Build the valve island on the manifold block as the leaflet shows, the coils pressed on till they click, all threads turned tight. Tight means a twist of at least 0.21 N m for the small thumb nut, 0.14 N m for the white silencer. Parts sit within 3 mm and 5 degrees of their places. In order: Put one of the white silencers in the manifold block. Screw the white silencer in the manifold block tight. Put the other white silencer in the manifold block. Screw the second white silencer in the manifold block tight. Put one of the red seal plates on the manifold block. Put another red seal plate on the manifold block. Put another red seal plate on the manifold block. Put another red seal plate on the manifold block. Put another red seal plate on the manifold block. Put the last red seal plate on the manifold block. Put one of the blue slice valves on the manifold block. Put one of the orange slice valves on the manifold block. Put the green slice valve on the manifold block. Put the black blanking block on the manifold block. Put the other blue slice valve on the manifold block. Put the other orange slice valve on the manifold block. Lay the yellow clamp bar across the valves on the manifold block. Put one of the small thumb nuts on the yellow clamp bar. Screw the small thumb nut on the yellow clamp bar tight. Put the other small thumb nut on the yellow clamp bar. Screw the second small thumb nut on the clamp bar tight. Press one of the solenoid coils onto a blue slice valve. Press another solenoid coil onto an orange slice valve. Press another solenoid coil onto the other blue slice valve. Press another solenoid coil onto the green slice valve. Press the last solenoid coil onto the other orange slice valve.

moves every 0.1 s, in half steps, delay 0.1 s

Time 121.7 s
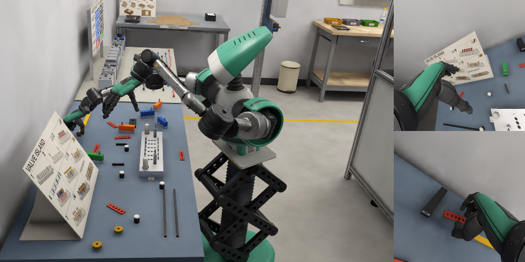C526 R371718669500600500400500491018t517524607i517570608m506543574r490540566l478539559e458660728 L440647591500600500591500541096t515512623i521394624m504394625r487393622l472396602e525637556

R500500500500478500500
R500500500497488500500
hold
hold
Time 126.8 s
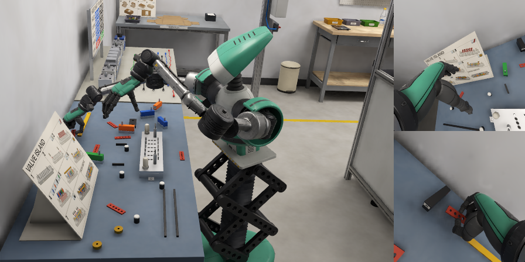C526 R370717670500600501403500477007t518531607i518561608m506544564r490541557l478541552e459660731 L440647591500600500591500541096t515512623i521394624m504394625r487393622l472396602e525637556

R530490484500488500500r500501499l500501499
R554482473500476500500
R576480461500466500500
R590478455500460500500
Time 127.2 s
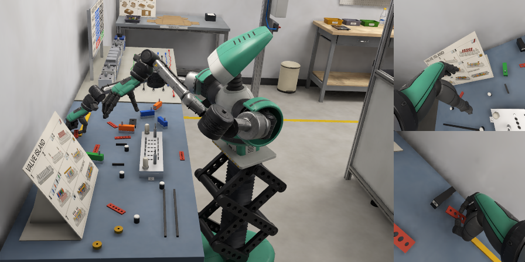C526 R376715667500600501405500468007t518531607i518561608m506544563r490542556l478542551e460660734 L440647591500600500591500541096t515512623i521394624m504394625r487393622l472396602e525637556

R595478452500458500500e516488533
R595476452499458499500
R597476450499458499500
R597478450500456497500
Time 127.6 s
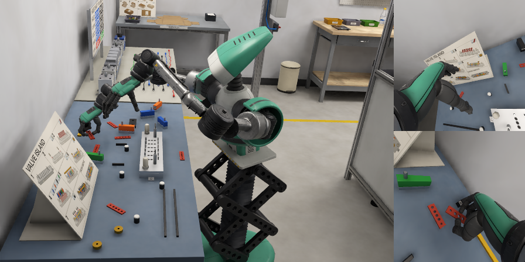C526 R395710657499600500419499442007t518531607i518561608m506544563r490542556l478542551e464658741 L440647591500600500591500541096t515512623i521394624m504394625r487393622l472396602e525637556

R597478450500456497500
R597478450500458497500
R597476450500458500500e498490496
R597476450500456500500e495490490
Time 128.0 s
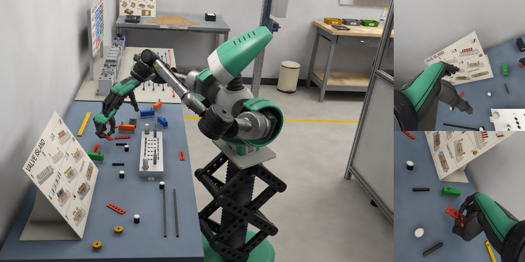C526 R415706646500600500440500420007t518531607i518561608m506544563r490542556l478542551e465658743 L440647591500600500591500541096t515512623i521394624m504394625r487393622l472396602e525637556

R595476452500456497500e492492485
R595478452500456497500e491494483
R597478450500458500500e487492475
R597476450500458500500e486492468
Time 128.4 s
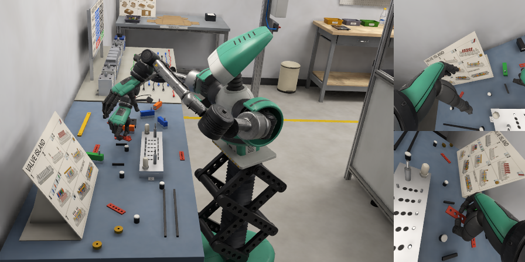C526 R435701635500600500468500405007t518531607i518561608m506544563r490542556l478542551e464656741 L440647591500600500591500541096t515512623i521394624m504394625r487393622l472396602e525637556

R597476450500458497500e484492464
R590478455500460497500
R582482458500464500500
R564492466500470500500t499506497m500501500r500501500
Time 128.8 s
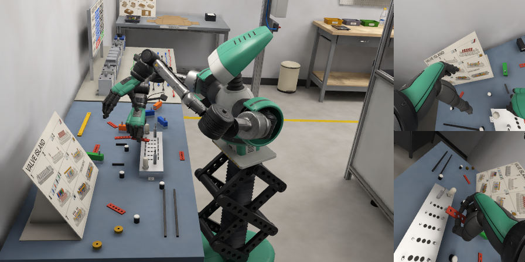C526 R455696625500600500498500400007t518531607i518561608m506544563r490542556l478542551e460654733 L440647591500600500591500541096t515512623i521394624m504394625r487393622l472396602e525637556

R546506477500478497500
R528530487500488497500
R511554494
R504560498
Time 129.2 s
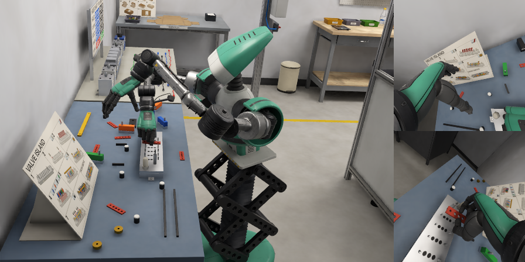C526 R465697619500600500514500401008t517531607i518561608m506545563r490543556l478542551e458655727 L440647591500600500591500541096t515512623i521394624m504394625r487393622l472396602e525637556

R500550500e500514503
R500532500
hold
R503504500
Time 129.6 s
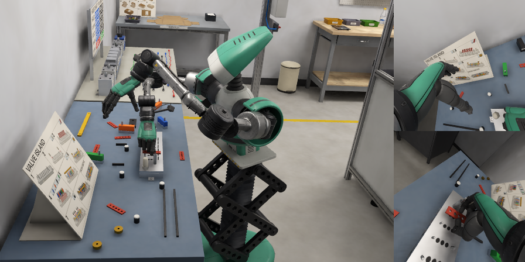C526 R466708619501600500514500401008t517531607i518561608m506545563r490543556l478542551e458659727 L440647591500600500591500541096t515512623i521394624m504394625r487393622l472396602e525637556

hold
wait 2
R503504500
R504508496504502498500
R504510493507504495500
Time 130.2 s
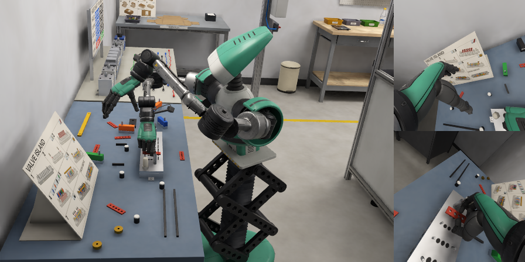C526 R466708619501600500514500401008t517531607i518561608m506545563r490543556l478542551e458659727 L440647591500600500591500541096t515512623i521394624m504394625r487393622l472396602e525637556

R503510494
R501512499
R503510500
R501508501
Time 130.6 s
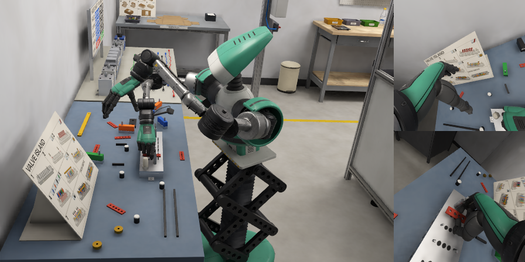C526 R466711618503600503512502401008t517531607i518561608m506545563r490543556l478542551e457660725 L440647591500600500591500541096t515512623i521394624m504394625r487393622l472396602e525637556

R501508501
R501510501
R503508500
R503508500
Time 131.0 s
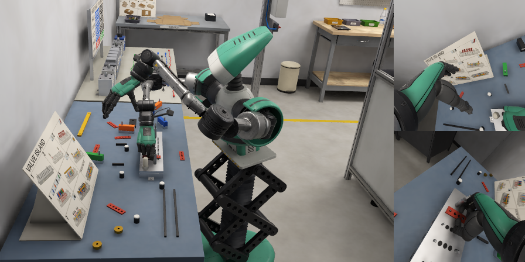C526 R466712618503600503512502401008t517531607i518561608m506545563r490543556l478542551e457660725 L440647591500600500591500541096t515512623i521394624m504394625r487393622l472396602e525637556

R503510500
R503510500
R503510500
R503510500
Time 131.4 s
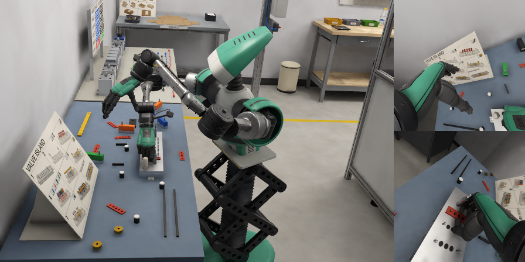C526 R466714618504600502512502401008t517531607i518561608m506545563r490543556l478542551e457661725 L440647591500600500591500541096t515512623i521394624m504394625r487393622l472396602e525637556

hold
R503504500501498501500
R503500500
hold
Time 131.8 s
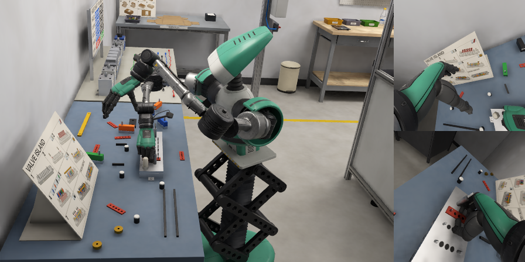C526 R466715618504600502512502401008t517531607i518561608m506545563r490543556l478542551e457662725 L440647591500600500591500541096t515512623i521394624m504394625r487393622l472396602e525637556

hold
R503500500500500503500
hold
hold
R500498500500500500500
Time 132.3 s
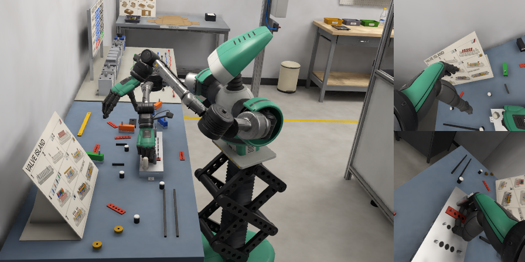C526 R466715618504600502512502401008t517531607i518561608m506545563r490543556l478542551e457662725 L440647591500600500591500541096t515512623i521394624m504394625r487393622l472396602e525637556

hold
hold
hold
R503500500t499503498i501495498
R503500500500498503500t500501500i500499500
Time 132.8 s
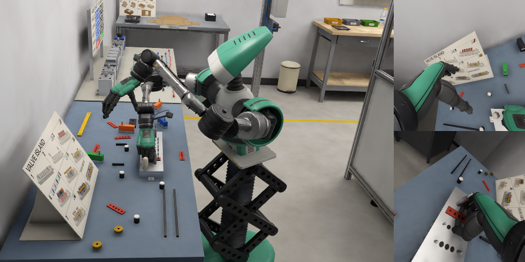C526 R466715618505600502511501401008t517531607i518561608m506545563r490543556l478542551e458662725 L440647591500600500591500541096t515512623i521394624m504394625r487393622l472396602e525637556

R503500500502498504500t500499500i500501500
Rt500498500i500502500
Rt500497500i500503499
Rt500497500i500503500
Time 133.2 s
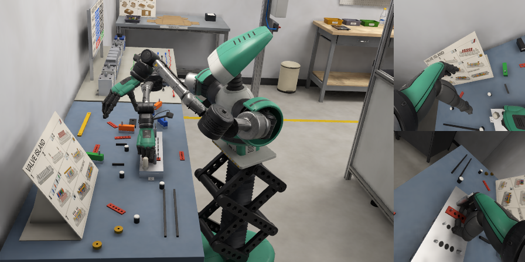C526 R466715618504600503512502401009t517530607i518562608m506545563r490543556l478542551e457662725 L440647591500600500591500541096t515512623i521394624m504394625r487393622l472396602e525637556

Ri500503500
hold
hold
Ri499501500
R504490501
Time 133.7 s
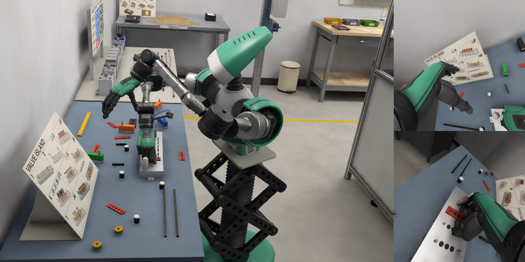C526 R466715618504600503512502401014t517527607i518566608m506545563r490543556l478542551e457662725 L440647591500600500591500541096t515512623i521394624m504394625r487393622l472396602e525637556

R504470501
R504446498
R503424500
R500418503500498500500i500499500
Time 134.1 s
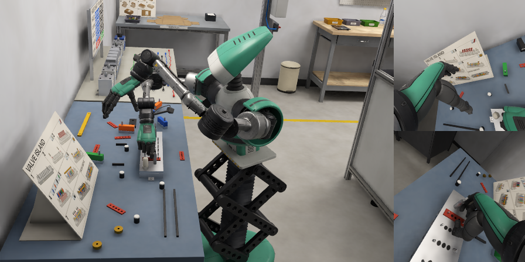C526 R466707618503600503512502401015t517527607i517567608m506545563r490543556l478542551e457660725 L440647591500600500591500541096t515512623i521394624m504394625r487393622l472396602e525637556

R500430508500494500500i500500499m500500501r500499501l500500501e502472504
R497452521500488500500t500501500m500499505r500498503l500498503e505482513
R494480543500478500500m500498507r500499503l501498505e509502532
R493502564500464500500t500501499i500499500m500498508r500499506l501499503e513516545
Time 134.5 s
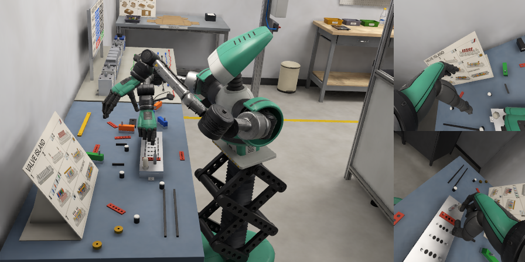C526 R466694621503600503518502402014t517527607i517567607m506545566r490542558l478541553e458655726 L440647591500600500591500541096t515512623i521394624m504394625r487393622l472396602e525637556

R497518581500450500500m500500506l501498503e517526550
R501522585499440501500m500500504l501498503e519522550
R512528579497436500500r500500502e516522536
R522526566499434499500r500500502l500500502e510518522
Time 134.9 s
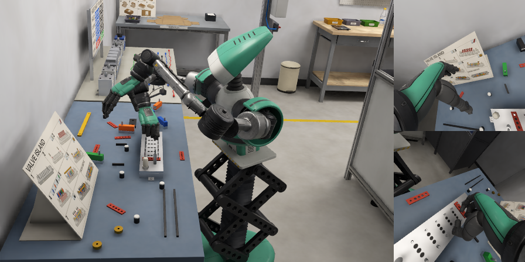C526 R465698638501600502553502415012t517528606i517566608m506543573r490541563l479538557e461659736 L440647591500600500591500541096t515512623i521394624m504394625r487393622l472396602e525637556

R532528554500434500500r500500502
R543528542500436500500
R556528527500436500500r500499501l500501501
R566528514500436500500
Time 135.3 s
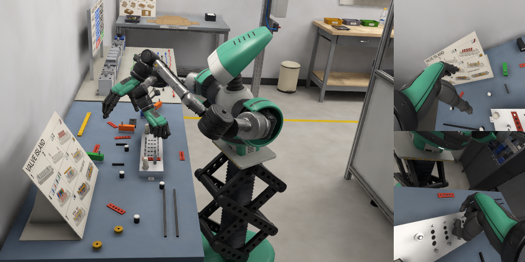C526 R473704648500600501586501448012t517528606i517566608m506543574r490541565l478539559e463662739 L440647591500600500591500541096t515512623i521394624m504394625r487393622l472396602e525637556

R574534499500436500500e481514450
R577542489501440499500e479516440
R576544482501448499500e480520433
R567540480500460500500
